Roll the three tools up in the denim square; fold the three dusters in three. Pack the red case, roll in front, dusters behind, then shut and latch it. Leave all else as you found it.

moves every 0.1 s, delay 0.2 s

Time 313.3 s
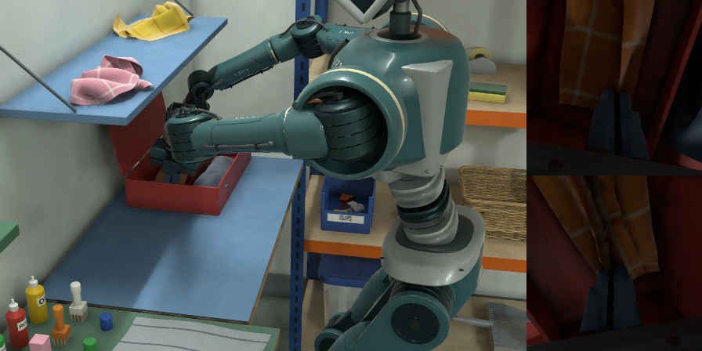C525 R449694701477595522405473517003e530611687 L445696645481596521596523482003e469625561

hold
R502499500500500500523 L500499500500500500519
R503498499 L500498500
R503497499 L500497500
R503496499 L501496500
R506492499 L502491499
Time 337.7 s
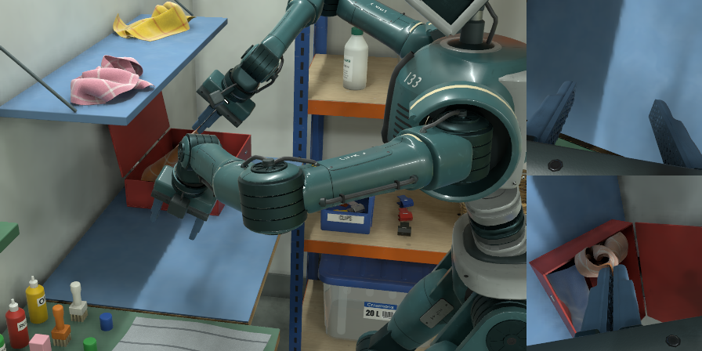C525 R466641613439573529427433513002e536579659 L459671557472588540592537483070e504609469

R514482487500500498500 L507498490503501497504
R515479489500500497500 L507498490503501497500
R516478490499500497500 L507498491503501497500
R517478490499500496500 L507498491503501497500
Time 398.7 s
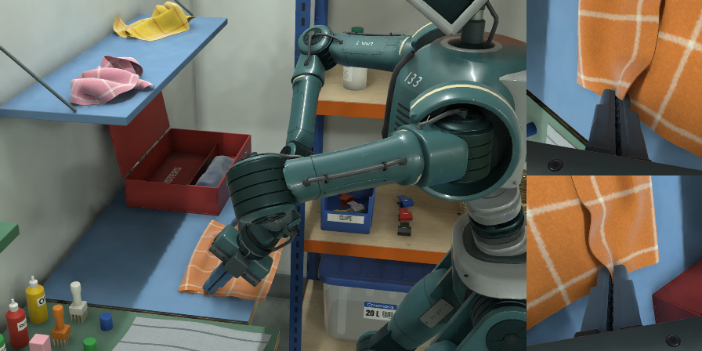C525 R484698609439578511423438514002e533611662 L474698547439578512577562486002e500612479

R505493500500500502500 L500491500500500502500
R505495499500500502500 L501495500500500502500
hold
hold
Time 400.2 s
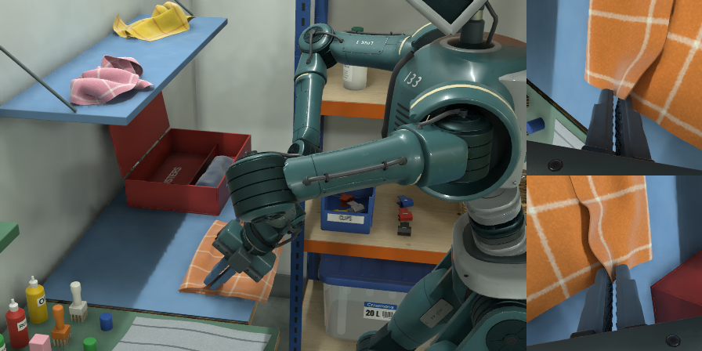C525 R487695609436576511425435514010e533611663 L476695546437576512575564486009e500611479

R516491496500501502509 L517492497500500502509e500498500
R520493496500500501500 L522493496500500502500e500500502
R523495496500500500510 L525494496500500501510
R524496495500500499500 L526496495
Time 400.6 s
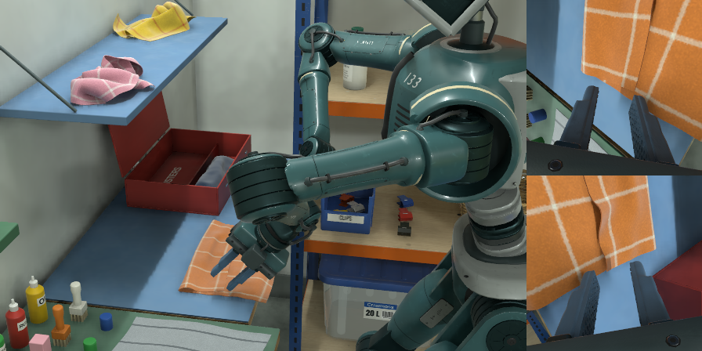C525 R493692607434575512427433514031e533610664 L482692545434574512573567486031e500610477

R524498495500500499511 L526498495500500500511
R523503496500500499500 L524503495e499507504
R521507496500500498513 L521508496500500499513e495499513
R517512496 L516512497500500498500e493491526
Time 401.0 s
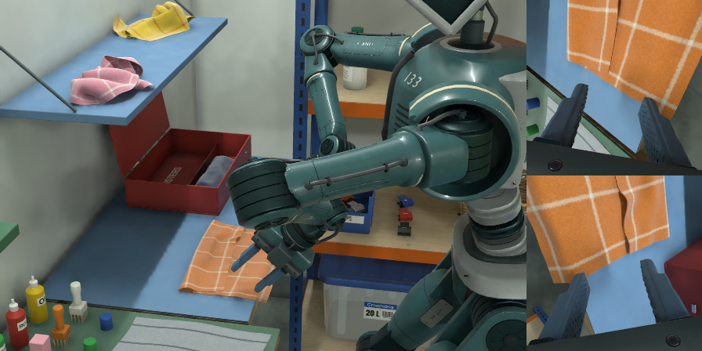C525 R504691606435575512426434514051e534612664 L494690543434574512573567486051e500612477

R512514498500500499507 L511514498499500499507e491487533
R506515499e492501490 L506515499e492489532
R502515500500500500504e486492483 L502515499500499499504e494491530
R499515500e484488479 L499515500500499499500e496495526
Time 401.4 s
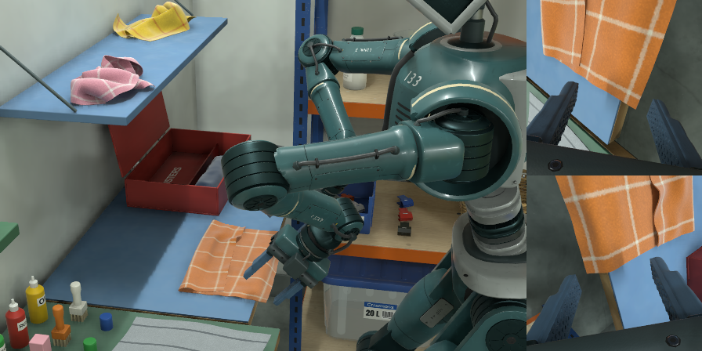C525 R511696604437577512425436514066e533617662 L500696542435575512574566486066e498610487

R498514501e486490480 L499514501e499501517
R498509501e492495487 L500509501
R500503500e497498496
hold
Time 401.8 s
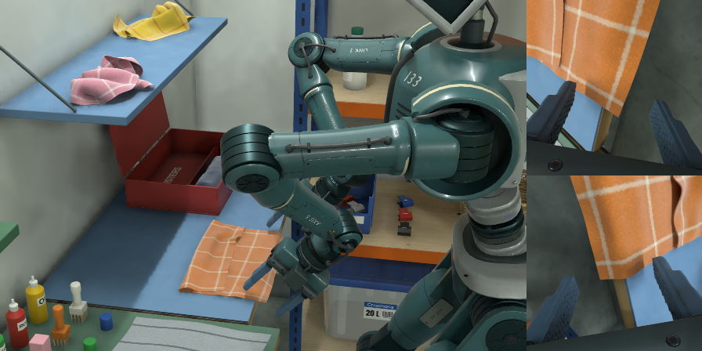C525 R510702605436576512425435514070e527613654 L500702542435575512574566486070e496608498

hold
hold
hold
R492502500500500500503e503503505 L493500500
R484503500e506506509 L486500500
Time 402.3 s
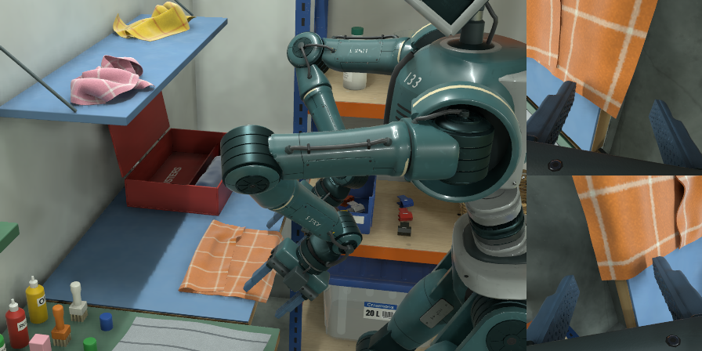C525 R510702604437576512425436514070e527613653 L500702542436576512574565486070e496609498

R483501501e505502510 L484499501e502495489
R486499502500500500490e505501508 L487497501500500500492e500499487
R491496502500500500500e504499507 L493495501e502499488
R498494500500500500483 L498494500500500500489e501499492
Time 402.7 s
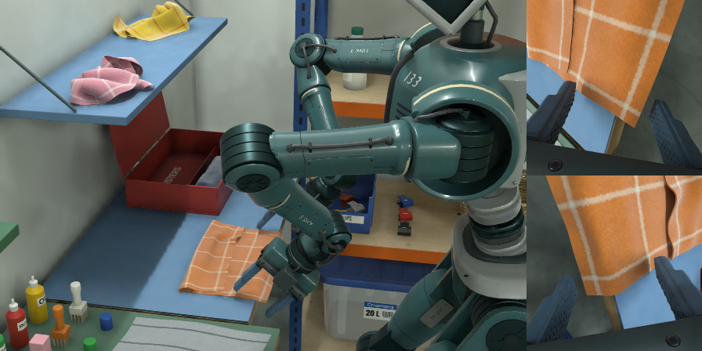C525 R504703605437577512425436514073e528614655 L495702542436576512574565486070e496607496

R501492500 L501493500e501500490
R502490500500500500491 L501492500500500500492e502502491
R503488500 L503490500e502501491
R503486499 L503489500e502500490
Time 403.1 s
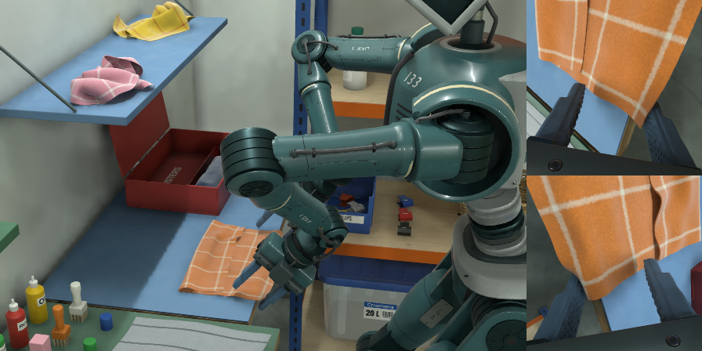C525 R503700605437577512425436514051e529613657 L494699542436576511574565486050e497607491

R503491499 L502493500e501499495
hold
hold
hold
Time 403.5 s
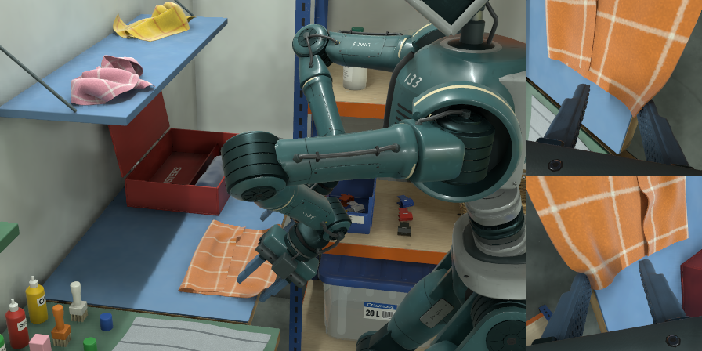C525 R505695605437577512425436514046e530610658 L495695542436576512574565486046e497607487

R500501500500500500460 L500500500500500500460
R500500500500500500460 L500500500500500500460
R500500500500500500460 L500500500500500500460
R500500500500500500464 L500500500500500500464
hold
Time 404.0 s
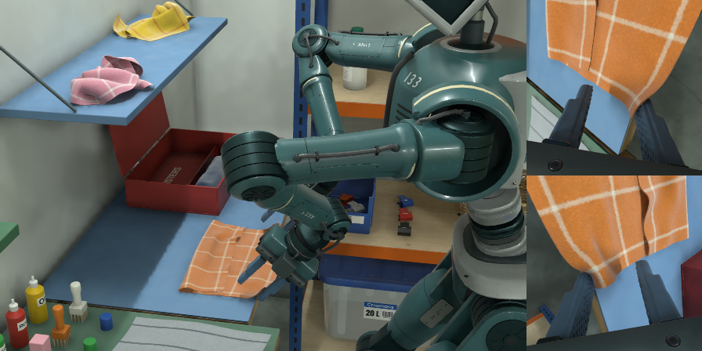C525 R505696605437577512425436514036e530610658 L495695543436576512574565486036e497606488

hold
hold
hold
hold
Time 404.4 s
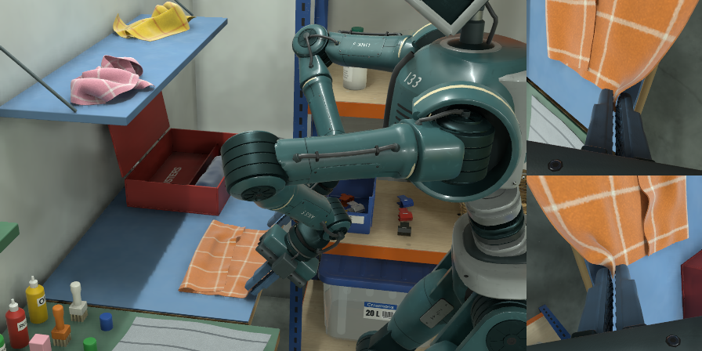C525 R505696605437577512425436514004e530610658 L495695543436576512574565486002e497606488

hold
hold
R498495501499500494500e505493510 L498495500499500494500e501494489
R496489502498500488500e511487517 L496490500498500488500e505485478
R495487502497500486500e510481516 L494487501497500486500e507486477
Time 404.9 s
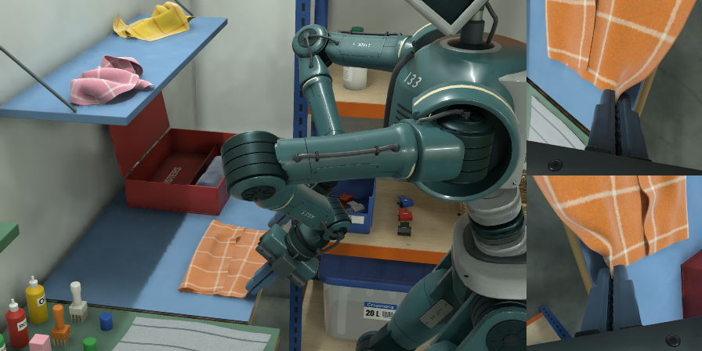C525 R505696605437577512425436514002e530610658 L495695543436576512574565486002e497606488

R494488502497500486500 L493489501497500486500e506488479
R493490502497500485500 L493490501498500486500e506490483
R493491502497500485500 L492491501498500486500e506495487
R492493502498500486500 L491493501497500486500
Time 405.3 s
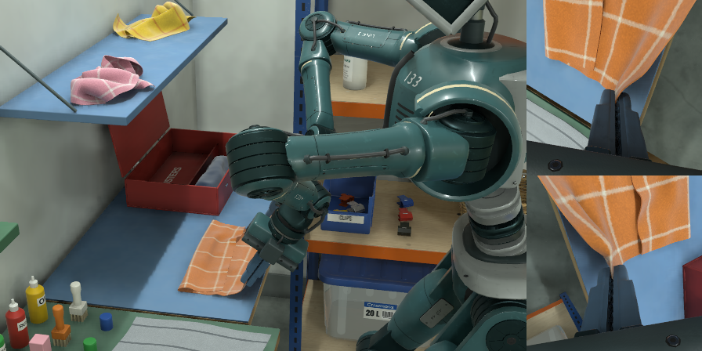C525 R503691606453588509414452516002e533602664 L493691543452587508586549484002e500601479

R490493502498500486500 L490493502497500486500
R489493503497500486500 L489493502497500486500
R488494503497500486500 L487494502497500485500
R487495503498500486500 L487495502497500485500
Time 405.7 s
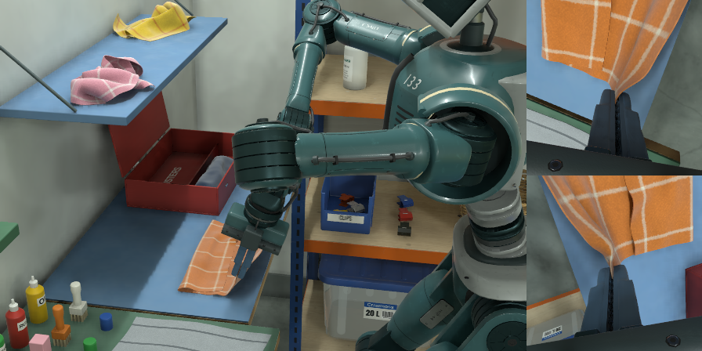C525 R499687607473596506405473517002e535596664 L489687543471596505594529483002e502597475

R487496502498500486500 L486496502497500486500
R487497502497500486500 L487497502497500486500
R487498503497500486500 L488498502497500485500
R488501503497500486500 L488501502497500486500
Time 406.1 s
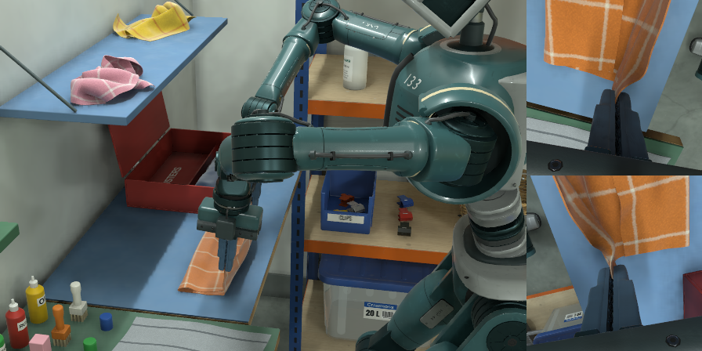C525 R493685608494600502402494518002e533595662 L483685544493600501598507482002e501596478

R488503502497500487500e489510486 L488503502498500487500
R489506502498500487500 L489506502497500487500
R489508502498500487500 L489509502497500487500
R489512502498500487500 L489512502497500487500
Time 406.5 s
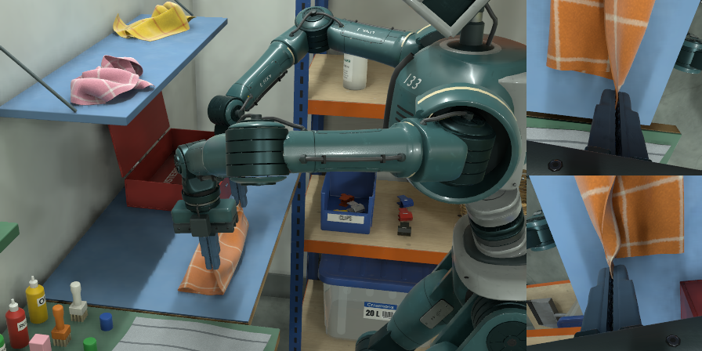C525 R488685609515599497403516518002e529600657 L477685545515599497597485482002e498600484

R488514503498500487500 L488513502497500487500
R488516502498500487500 L489516502497500487500
R490516502498500488500 L490516501498500488500
R494510501498500493500 L494510501499500493500
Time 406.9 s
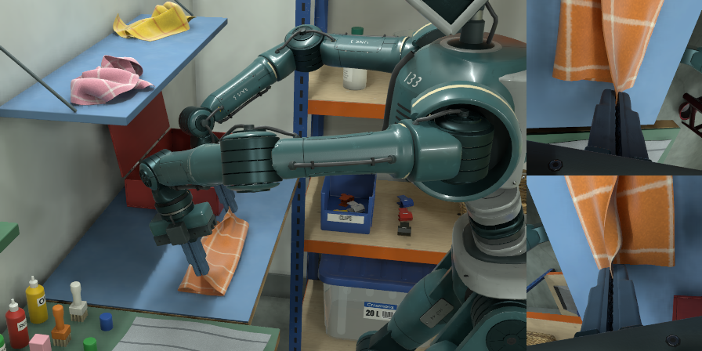C525 R483690610535593494408536517002e523609647 L472689546535593493592464483002e496609496

R498504501
R500500501501500500500
hold
hold
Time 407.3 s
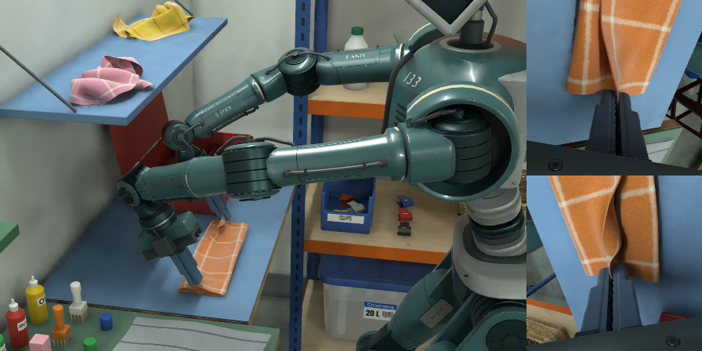C525 R480694610546588491413547515002e521617637 L470694547546588492587453484002e496616505

hold
hold
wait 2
R498500501 L498500500
R497501501 L497500500
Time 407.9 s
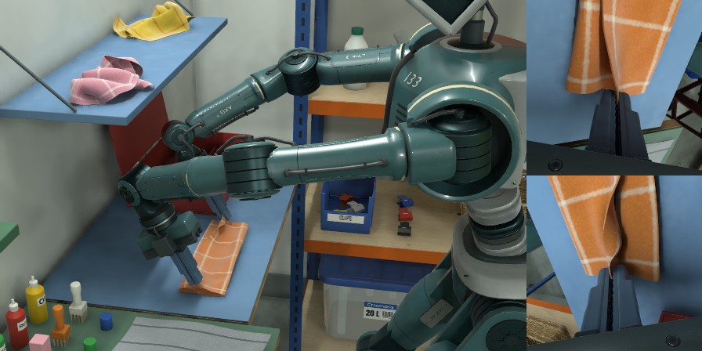C525 R480694610546588492413547516002e521617637 L470694547546589492587454484002e496616505

R497501501 L497501501
R497500501 L497501501
L498500500
L499500500
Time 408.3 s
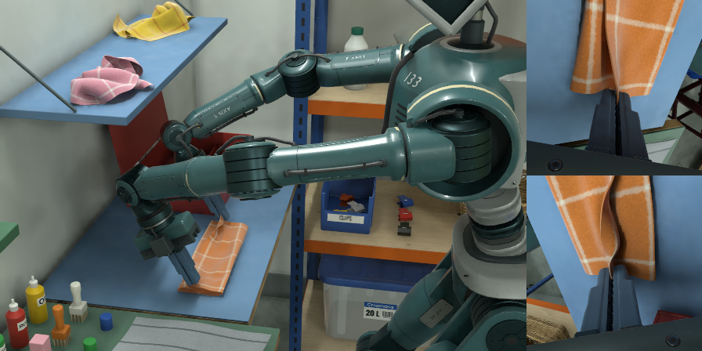C525 R479694611546588492413547516002e520618635 L469694547546589492587454484002e497617506

hold
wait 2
L500499500
R499499500 L499498500
R498497501500500500521 L498497500500500500521
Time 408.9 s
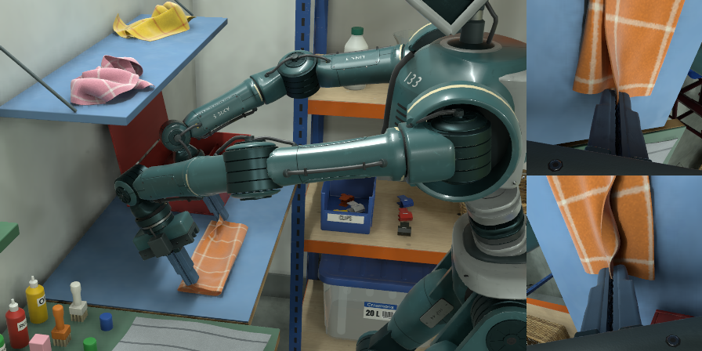C525 R479694611546588492413547516002e520618635 L468694547546589492587454484002e497617507

R496493501500500502500 L496494501500500501500
R492490501500500504522 L493490502500500503521
R491489501501500504500 L491488503501500505500
R491489500501500505509 L490489503501500505508
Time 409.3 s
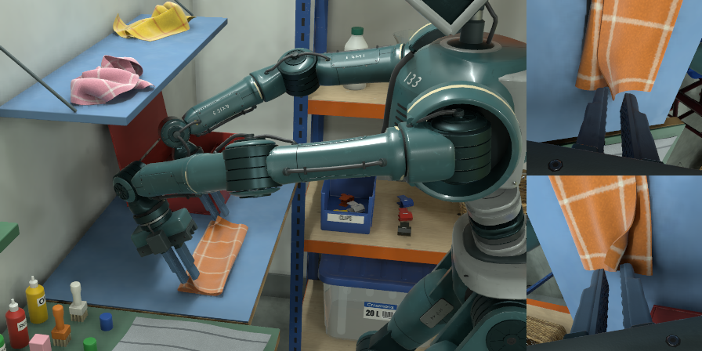C525 R477692611544589492412545516018e520617635 L467692547545589492588455484018e497616507

R492493497501500507500 L493494504501500507500
R494498495502500510505 L497498506502500510505
R495500492502500511500 L499500508503500511500
R496500490501500510500 L499500511503500510500
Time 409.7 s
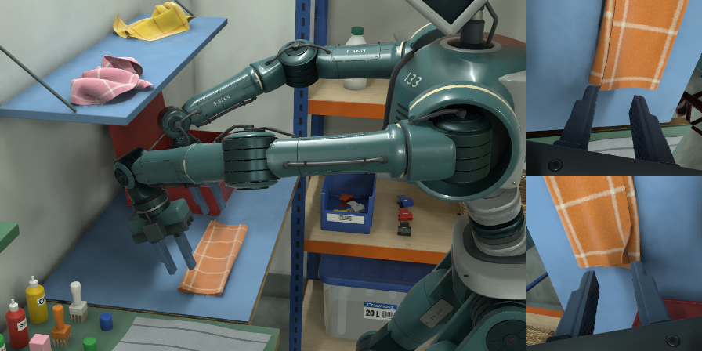C525 R473689610533594494407534517036e520612639 L463688549533594493593466483036e496611504

R497500493501500506500 L499499508501500506500
hold
L500500500
hold
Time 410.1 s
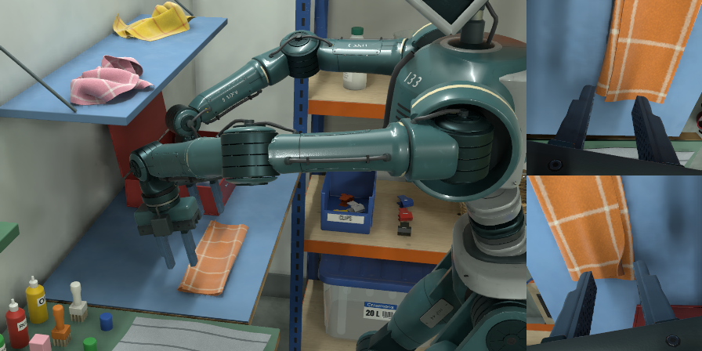C525 R472688607524597496405525517036e521609641 L463688552524597495595476483036e496608502

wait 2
R498507500500500501497 L500508499500500500497
R497514500500500501495 L500515499500500500495
R497515500 L500515500
R498513500 L499513500
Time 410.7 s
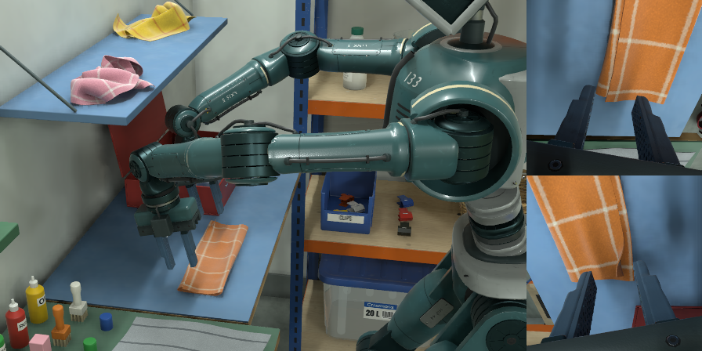C525 R471690607524597496404524517036e521610641 L463690552524597495595476483033e496609502

R499511500 L500511500
R500509500 L500509500
R499507500 L500507500
R500506500 L500505500
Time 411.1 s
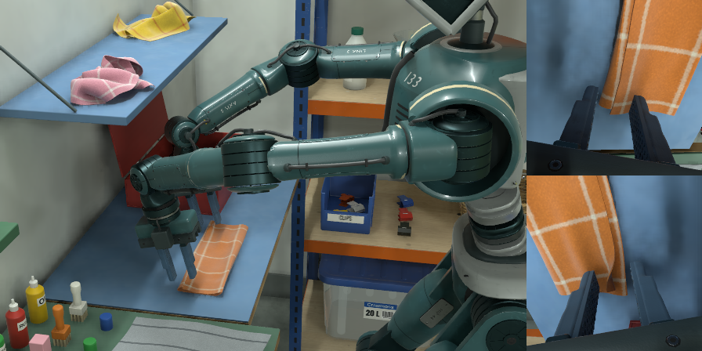C525 R471696607524597496404524517031e521614638 L463696552524597495595475483031e496613503

hold
L500501500
hold
hold
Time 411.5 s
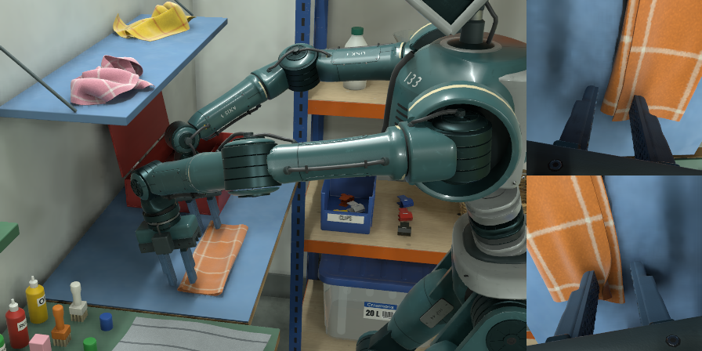C525 R471698607524597496404524517031e521615638 L463698552524597495595475482031e496614504

R500500500500500500494 L501500499500500500494
R501501500500500500489 L501501499500500500489
R502501500 L501501500
R502501500500500499494 L502501500500500500494
R502501500 L502501500
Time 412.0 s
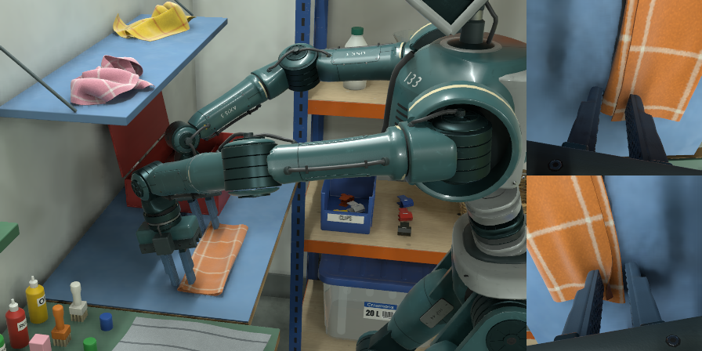C525 R471698607523597496404524517020e521615638 L463698552524597495595476483020e496614503

R502501499500500500500
L501500500
hold
hold
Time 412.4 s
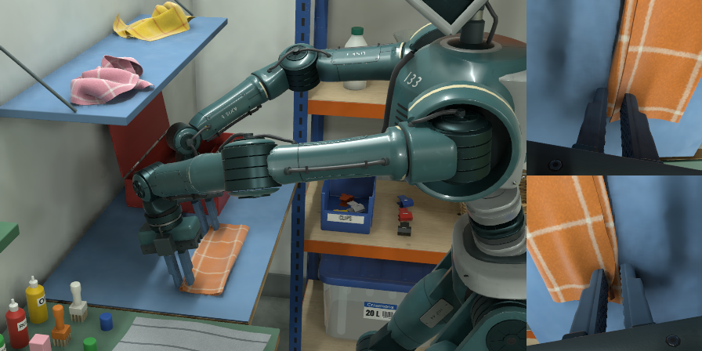C525 R472699607524597496405525517014e521615638 L464698552524597495595476482014e496614503

hold
R500500500500500500493 L500500500500500500493
R500500500500500500493 L500500500500500500493
R500500500500500500493 L500500500500500500494
hold
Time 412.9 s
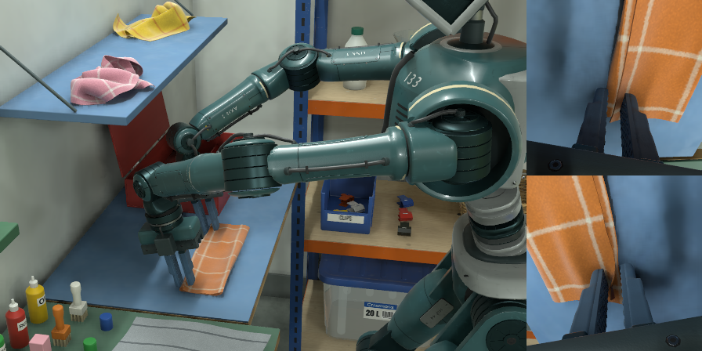C525 R472699607524597496405524517014e521615638 L464698552524597495595476483011e496614503

hold
hold
R500500500500500500495
hold
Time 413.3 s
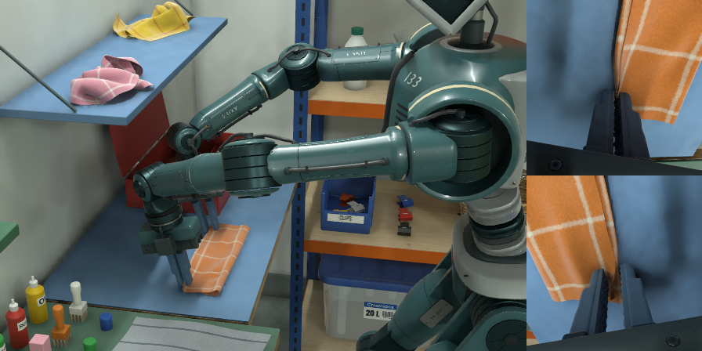C525 R472698607524597496405524517010e521615638 L464698552524597495595476483004e496614503

hold
L500501500
hold
hold
